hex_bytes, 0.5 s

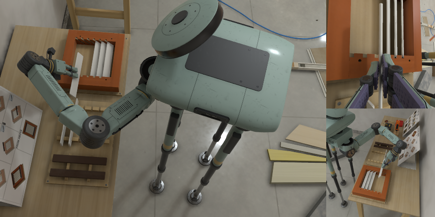R -297 1344 830, 48 80 35, 86 -50 -4, 5. Base. Camera 1451, 6 89 45, 100 -7 0

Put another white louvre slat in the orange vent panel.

CB06E89F15517FD705FF4800800800
